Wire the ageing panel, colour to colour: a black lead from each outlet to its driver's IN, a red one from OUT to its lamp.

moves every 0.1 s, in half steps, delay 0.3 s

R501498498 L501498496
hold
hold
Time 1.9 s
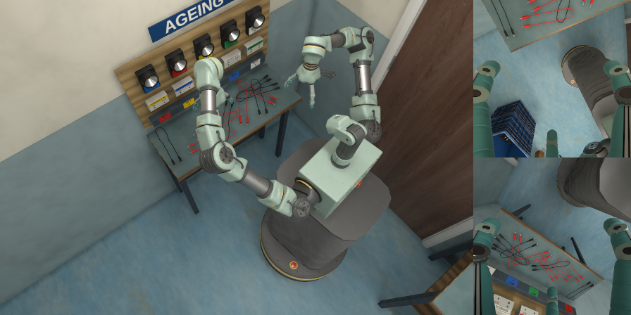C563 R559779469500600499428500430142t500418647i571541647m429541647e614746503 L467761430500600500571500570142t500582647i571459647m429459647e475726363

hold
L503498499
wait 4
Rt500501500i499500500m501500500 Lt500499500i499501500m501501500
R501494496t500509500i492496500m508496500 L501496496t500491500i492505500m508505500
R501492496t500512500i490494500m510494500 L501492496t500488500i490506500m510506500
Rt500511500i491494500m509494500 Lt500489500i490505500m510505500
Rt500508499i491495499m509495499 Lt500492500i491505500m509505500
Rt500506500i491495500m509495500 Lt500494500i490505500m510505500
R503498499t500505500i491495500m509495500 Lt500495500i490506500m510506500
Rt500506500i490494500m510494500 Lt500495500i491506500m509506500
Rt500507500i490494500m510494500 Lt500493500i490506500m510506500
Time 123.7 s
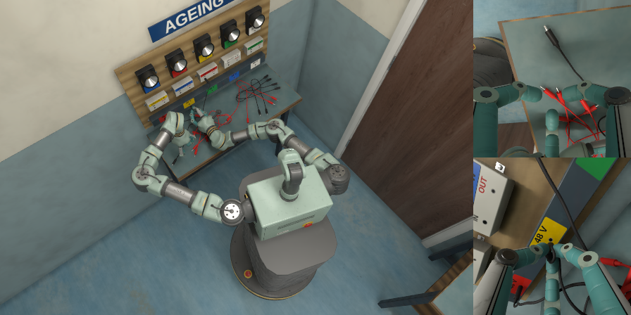C563 R431850497441501581500600499005t500487646i507504647m491506646e533826447 L420853443500600500413500550029t500523633i520488632m480489633e398793376

R490498520
R488500524t500517491i478487483m521488486
R487500527t500519489i475486480m523486483
R488500524t500521488i473485478m525485481
R492498512i475486480
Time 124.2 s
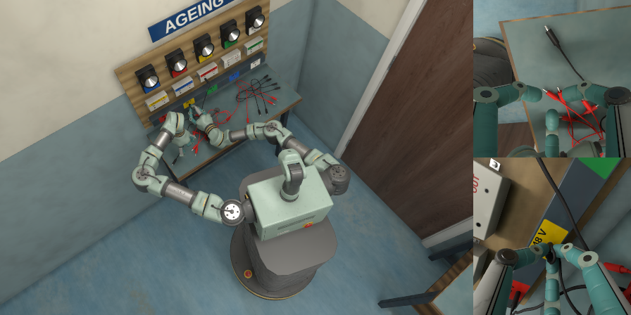C563 R429850500441501581500600499005t500487646i507504647m491506646e530826445 L421853443500600500413500550029t500523633i520488632m480489633e398793376

R500494487i478488482m519485484 L500498500
R506492473
R506492473
hold
hold
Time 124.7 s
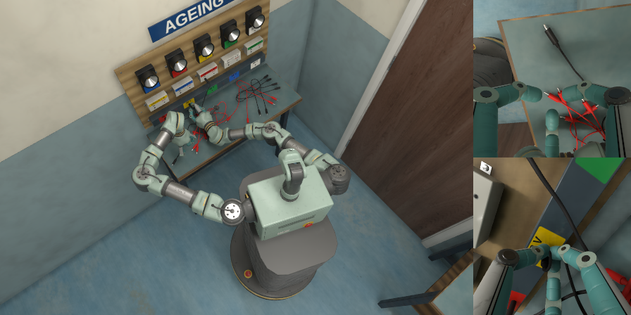C563 R428850503442501581500600499000t500489645i503500644m496506644e529825444 L420854444500600500413500550029t500523633i520488632m480489633e398793376

hold
hold
Rt500518489m519485483
Rt500513493i485493489m513489489
Rt500502498i500502498m500496498
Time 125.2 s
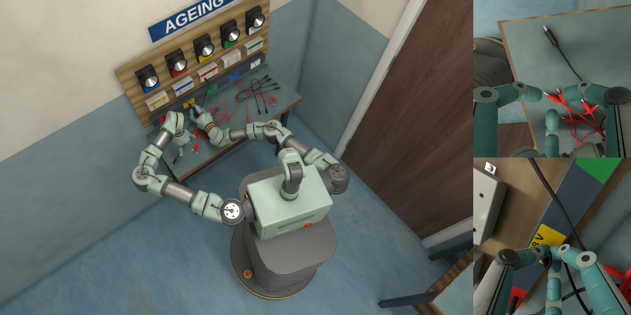C563 R429850502442501581500600499000t500489645i503500644m496507644e530825445 L420853443500600500413500550029t500523633i520488632m480489633e398793376

Rt500494501i511508502m490502502
Rt500493501i512510502m489503502
Rt500494502i510508503m489502503
Rt500497501i505504502m492500502
Rt500499500m497499500
Rt500501500i499500500m500499500
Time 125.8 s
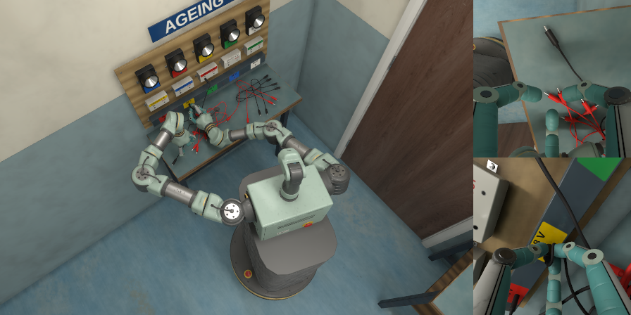C563 R428850500441501581500600499015t500483646i513507646m488509646e530825445 L420853443500600500413500550029t500523633i520488632m480489633e398793376

Ri499500500
R505496497m501500500
R507496490
R514496481e505498506
R522496469502500501500
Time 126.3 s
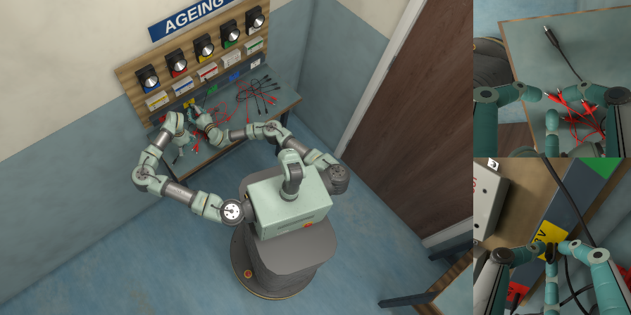C563 R428850500441501581500600499020t500482647i515509647m484509647e530825445 L420853443500600500413500550029t500523633i520488632m480489633e398793376

R530494459
R530494459
R523494467
R514496481502502501500
hold
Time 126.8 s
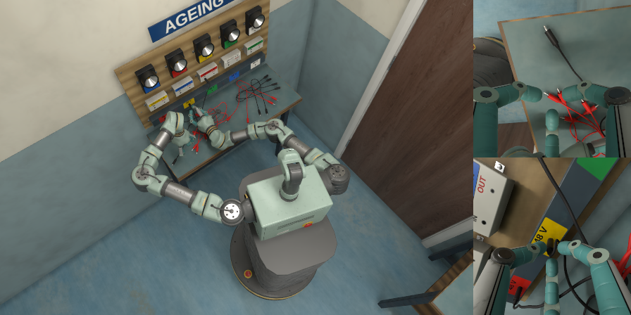C563 R432849495441501581500600499019t500483647i515509647m484509647e534826448 L420853443500600500413500550029t500523633i520488632m480489633e398793376

hold
hold
hold
R503494499500498500500t500506500i495497500m505497500
R502492501
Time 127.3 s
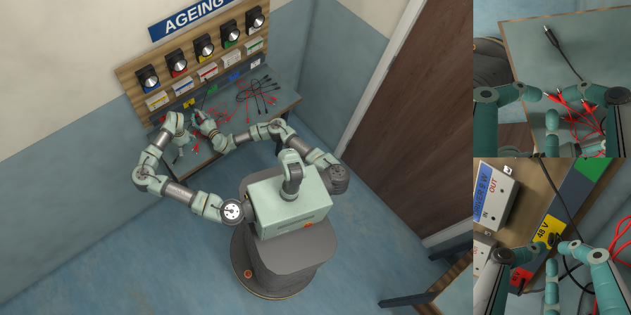C563 R434849492442500581500600500019t500483647i515509647m484509647e535827449 L420853443500600500413500550029t500523633i520488632m480489633e398793376

Rt500506500i495497500m505497500
Rt500506500i495497500m505497500
Rt500506500i495497500m505497500
Rt500506499i495497499m505497499
Rt500503499i497498499
R500498500t500505498i494496497m506497497
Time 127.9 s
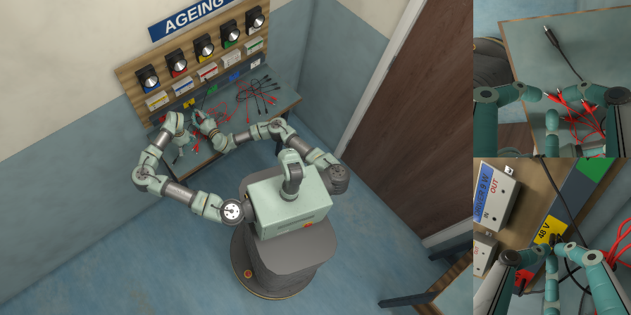C563 R434849492441500581500600500004t500491647i509505647m490505647e535826449 L420853443500600500413500550029t500523633i520488632m480489633e398793376

R496498507
R489498513
R487496521
R485496520
R486496519t500512493i485491490m514491490
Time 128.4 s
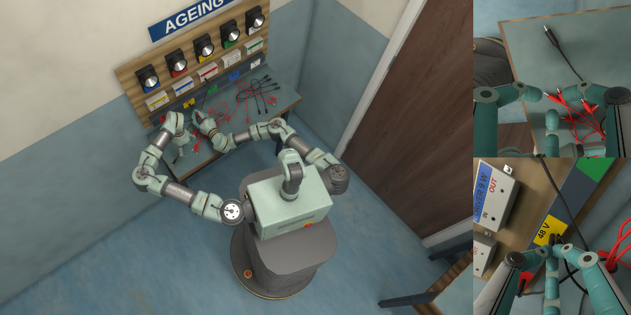C563 R433849494441500581500600500000t500494647i506504647m493504647e534826448 L420853443500600500413500550029t500523633i520488632m480489633e398793376

R486496519t500519488i477486482m523486482
R488496517t500522486i474485479m526485479
R490496518t500521486
hold
hold
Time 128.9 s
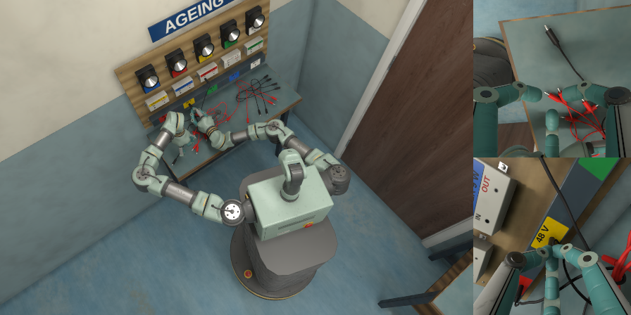C563 R431849496441500581500600500000t500495646i506504647m494504646e532826446 L421853443500600500413500550029t500523633i520488632m480489633e398793376

R500496506
R508496496
R516496484
R521496473
R521494473e513500511
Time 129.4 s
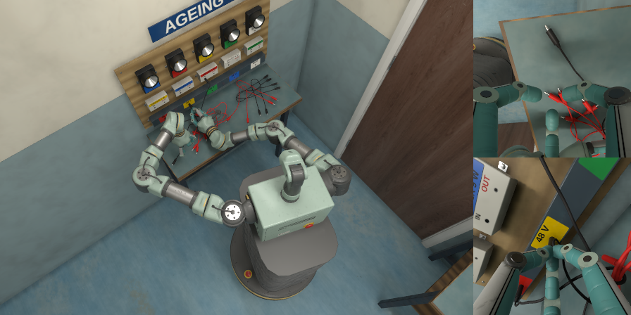C563 R431849496441500581500600500000t500495646i506504647m494504646e532826447 L420853443500600500413500550029t500523633i520488632m480489633e398793377

hold
Ri474484479
hold
hold
hold
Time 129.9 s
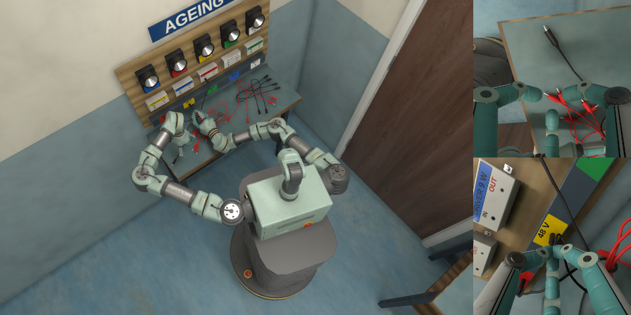C563 R433849493441500581500600500000t500495646i505504646m495504646e535826449 L420853443500600500413500550029t500523633i520488632m480489633e398793376

hold
Rt500518488i477486481m522486482
Rt500505494i490494491m510494492
Rt500491499i505503498m495503499
Rt500487500i511507500m489507501
Ri510507502
Ri507504502
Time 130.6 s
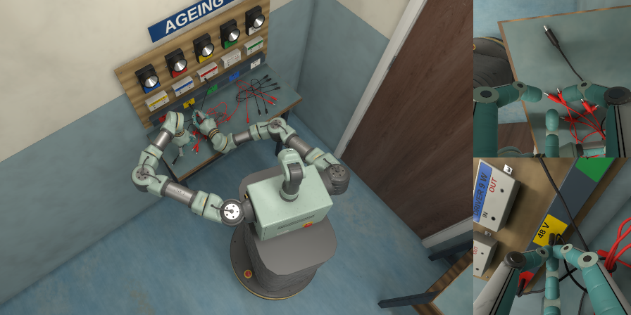C563 R433849493441500581500600500000t500494646i506504646m494503646e535826449 L420853443500600500413500550029t500523633i520488632m480489633e398793376

Rt500498501
hold
Rm500499500
Rt500501500i500499500m501499500
R506496495i499499500
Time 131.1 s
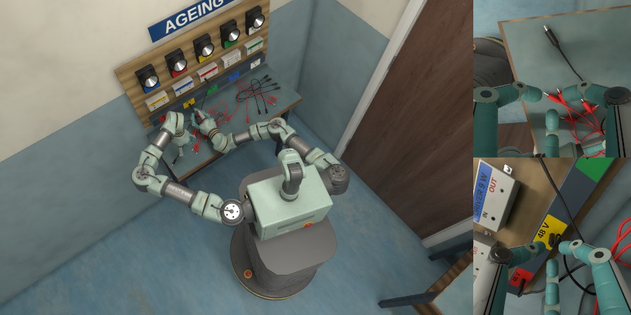C563 R433849493441500581500600500021t500481647i516510647m484510647e535826449 L420853443500600500413500550029t500523633i520488632m480489633e398793376

R509498490m501499500
R517498478t500499500i501500500m499500500
R528498463
R545496445499498502500 L510496503
R560492431 L520496510
R576486423496492505500 L538496525
R592476426491482508500e590508541 L554496536
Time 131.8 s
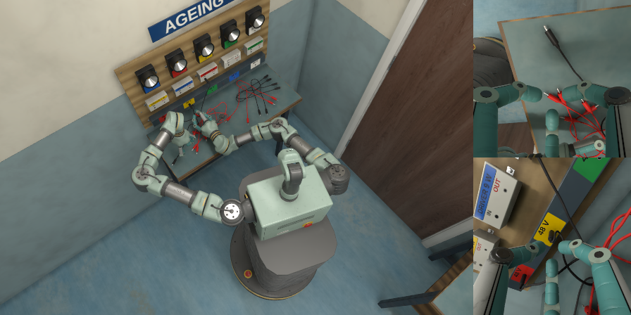C563 R437849487441500580500600500022t500481647i516509647m483509647e539828451 L420853443500600500413500550029t500523633i520488632m480489633e398793376

R610466436488470513500e622482557 L561496540
R627454450484460516500e652458564 L556496536e527494553
R630448459482454517500 L540498525
R622448465480454517500 L521498513
R599454470483460515500
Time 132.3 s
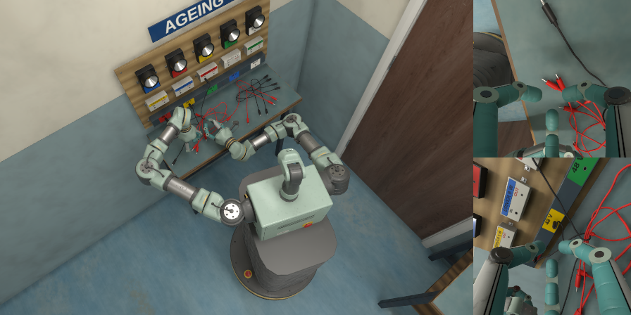C563 R454845474432501573495600494022t500481647i517509647m483509647e554831457 L429853450500600500413500550029t500523633i520488632m480489633e401793384

R570468478488470511500
R542480486494482506500
R521490494497490503500
hold
hold
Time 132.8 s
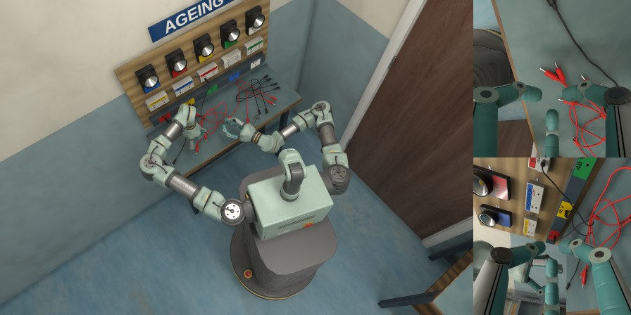C563 R475837467414500551488597480022t500481647i517509647m483509647e585820466 L432853452500600500413500550029t500523633i520488632m480489633e403792388

hold
B500501500
B497508500
B493522500
B488538501
B484550501
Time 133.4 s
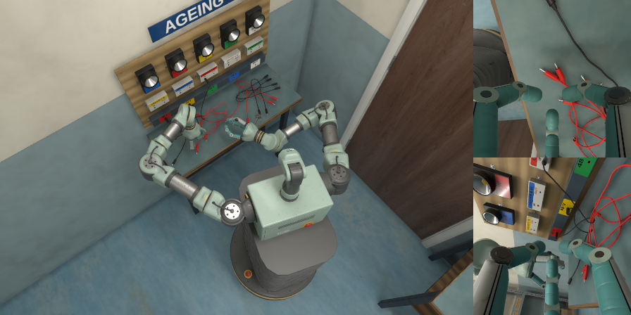C563 R476836466412500548488597478022t500481647i517509647m483509647e590819466 L432853452500600500413500550029t500523633i520488632m480489633e403792388

B482556502
B482555501
B485548501
B489535500
B495518500
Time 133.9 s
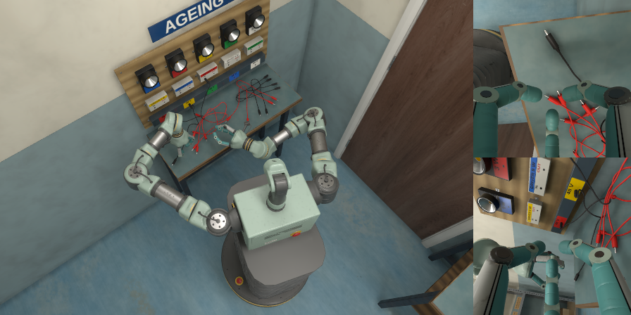C563 R457836452412500548489597479022t500481647i517509647m483509647e568819452 L413853438500600500413500549029t500523633i520488632m480489633e382792372

hold
hold
hold
hold
hold
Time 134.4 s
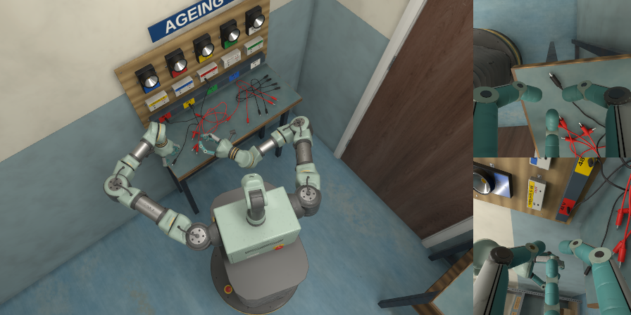C563 R447836446412500548488597478022t500481647i517509647m483509647e561819446 L403853431500600500413500550029t500523633i520488632m480489633e375792368

hold
hold
hold
L504504501500486500500
L502514501500466500500
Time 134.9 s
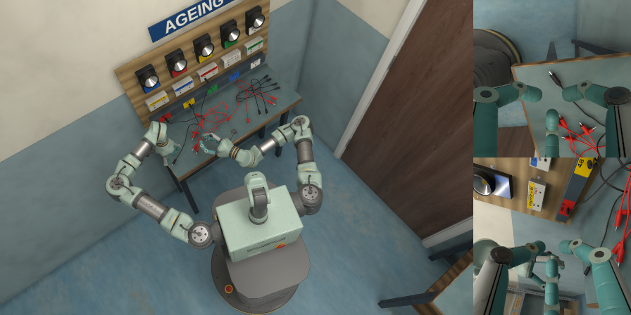C563 R447836446412500548488597479022t500481647i517509647m483509647e560819446 L403853431500600500413500549029t500523633i520488632m480489633e374792367

L500530500500436500500
L501544503500412500500
L503552505500396500500
L505556506500390500500
L505554506500394500500
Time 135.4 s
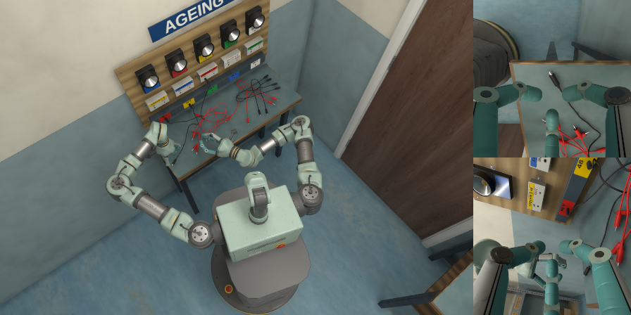C563 R447836446412500548488597478022t500481647i517509647m483509647e561819446 L403857432500600500404500528029t500523633i520488632m480489633e374796367

L503554503500404500500
L501550503502430501500
L502544501502458501500
L502534501502480501500
L503524499t500496500i497502500m504502500
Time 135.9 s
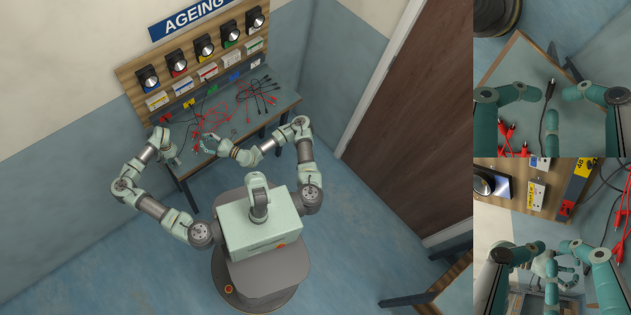C563 R447836446412500548488597478022t500481647i517509647m483509647e561819446 L403868433500600500408500460029t500523633i520488632m480489633e375805369

L501514498t500495500i496503500m505503500
L501506498
L501502498t500496500i496502500m505503500
Lt500496500i496502500m505503500
Li496502500
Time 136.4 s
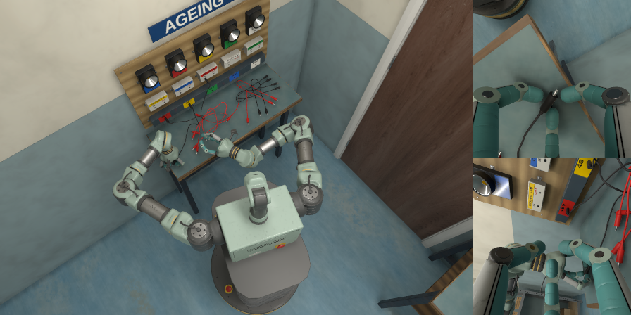C563 R447836446412500548488597478022t500481647i517509647m483509647e561819446 L403876433500600500418500443022t500519633i517490632m484491633e375811368

Lt500496500i501500500m500499500
Lt500500499i499500499m501500499
Lt500499498i496502497m504502497
Lt500498498i493504496m507504496
Lt500496498i492505496m508504496
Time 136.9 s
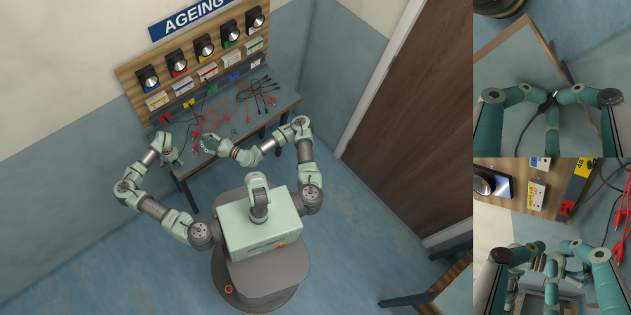C563 R447836446412500548488597478022t500481647i517509647m483509647e561819446 L403876433500600501418500443014t500514633i515492633m487493633e375811368

Lm506502497
hold
L503492499m505500498
L503482499499502502500t500497498
L506462500499506502500
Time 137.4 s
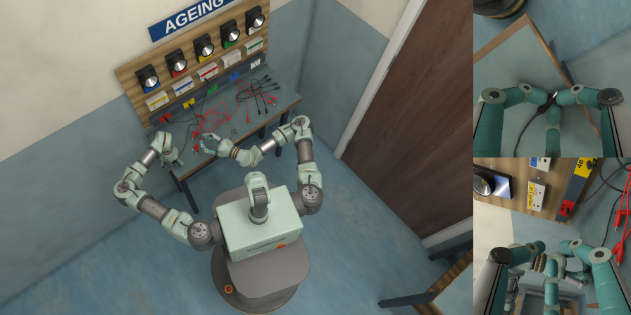C563 R447836446412500548488597478022t500481647i517509647m483509647e561819446 L403876433500600500418500443010t500514631i513492632m490496631e375811368

L510442503500514500500
L518422510500532500500
L527408521500552500500
L539396529500574500500i493505495m505499498
L547392536500590500500
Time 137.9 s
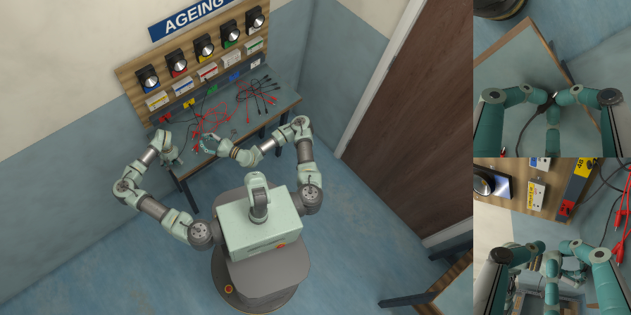C563 R447836446412500548488597478022t500481647i517509647m483509647e561819446 L404870434500600500415500447010t500513631i513492632m490496631e375806369

L554394540500602500500
L559402546499606502500
L569418553499606502500
L576436559500604500500
L579458563500598500500
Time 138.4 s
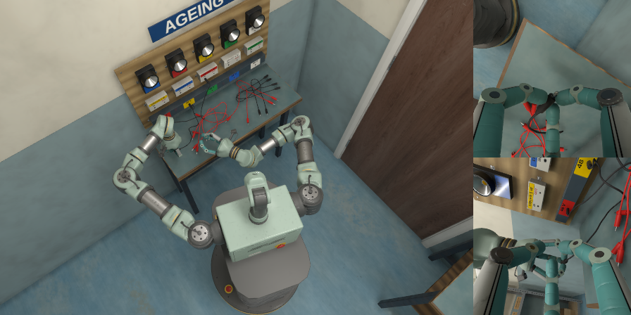C563 R447836446412500548488597478022t500481647i517509647m483509647e561819446 L412849441500600500400500504010t500513631i514493632m490495631e382790378

L574474559500586500500
L559486546500566500500
L541490530500544500500i492506494
L520494515502524501500
L510496503
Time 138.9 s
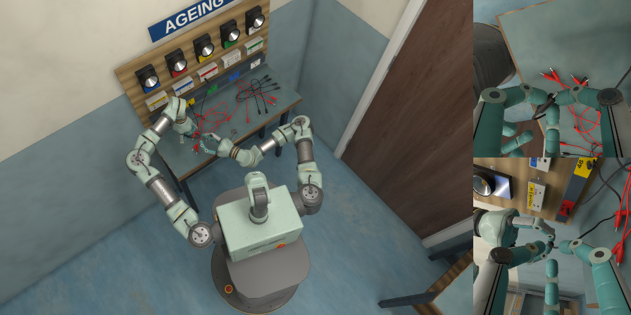C563 R447836446412500548488597478022t500481647i517509647m483509647e561819446 L426838452500600500424500565010t500513631i514493632m490495631e395782389

L503498499
hold
hold
hold
hold
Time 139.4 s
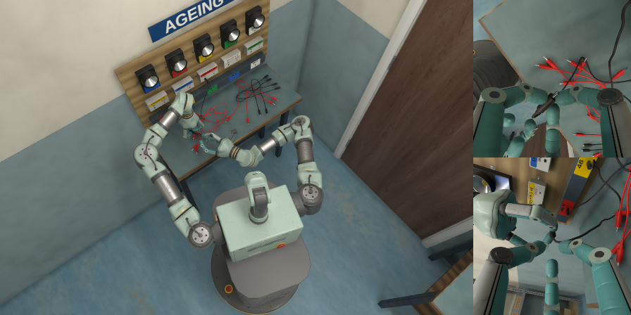C563 R447836446412500548488597478022t500481647i517509647m483509647e561819446 L432838457500600500438500579010t500513631i514493632m490495631e400781393

hold
L499498496
Lm504498499
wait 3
R491494508503504497500
R481492519506508495500
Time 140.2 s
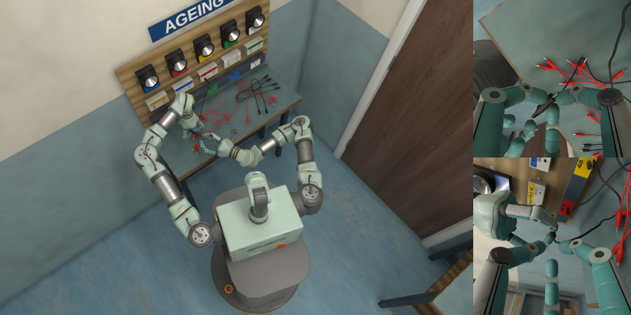C563 R447836446412500548488597478022t500481647i517509647m483509647e561819446 L431838457500600500438500579010t500513631i514493632m490495632e400781393

R466490527
R458494527503504497500
R458498520
R462502513t500504500i496498500m504498500
R468502509t500505500
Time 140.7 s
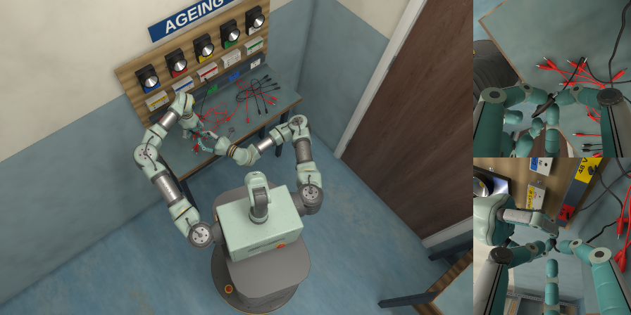C563 R443836450414501551490598481022t500481647i517509647m483509647e556817446 L431838457500600500438500579010t500513631i514493632m490495632e400781393

R472502508t500505500i496498500m505497500
Rt500505500i495497500m505497500
R493498502t500505500m505497500
Rt500501500i495497500m505497500
Rt500501499i498499499m501499499
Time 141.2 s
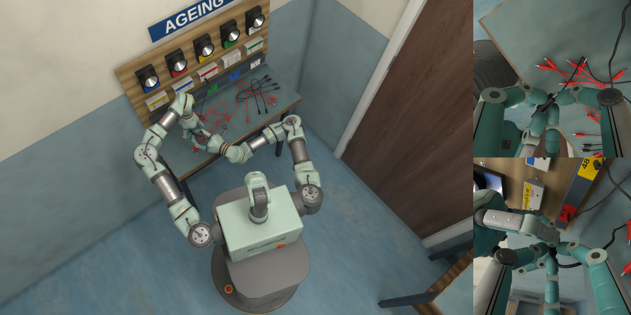C563 R436837453414501551490598481011t500487647i512507647m488507647e550817446 L431838457500600500438499579010t500513631i514493632m490495632e400781393

Rt500506498i493496497m506496497
Rt500510496i489494494m510494494 L503498497
Rt500511495i487492493m513492493
hold
hold
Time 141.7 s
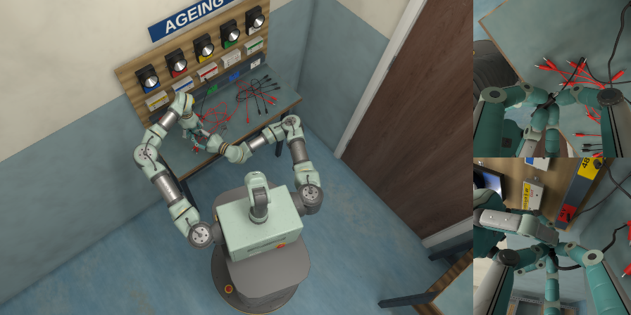C563 R436837453414501551490598481008t500488647i510506647m490506647e550817446 L431838457500600500438499579010t500514631i514494632m491495632e400781393

Lt500499500i495503497m502499500
Lt500499500i499500500m501500500
Lt500502500i501499500m499499500
Lt500503500i502499500m497498500
Lt500504499i503498499m496497500
Lt500507500i506496500m490493501
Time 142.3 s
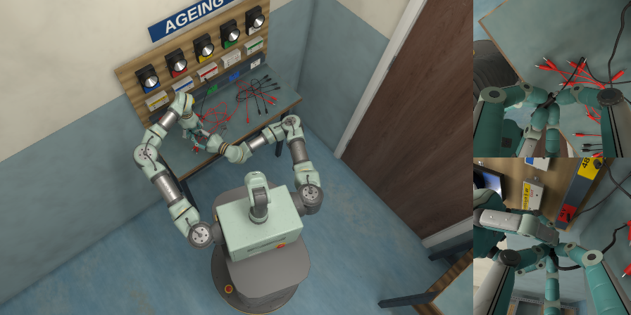C563 R436837453414501551490598481007t500489647i510506647m491506647e550817446 L431838457500600500438500579011t500514632i515493633m490496632e400781393

Li506494500m489492501
Lm490492502
Lt500501501i501498501m493494502
Li498500501m495495502
Li498501500
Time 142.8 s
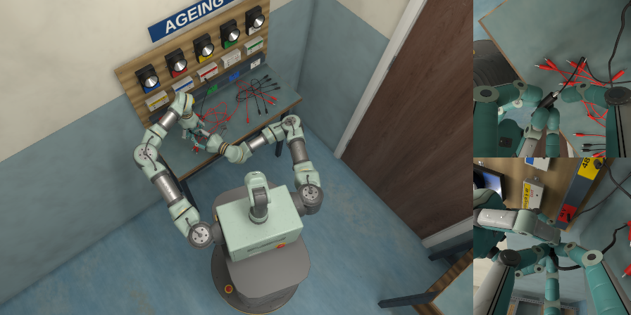C563 R435836453414501551490598481007t500489647i510506647m491506647e549817446 L431838457500600500438500579030t500522632i522488632m480489631e400781393

Li498501500m499498501
L498496499m501500501
L492492504i498500500
L488482505m503502500
L486468504
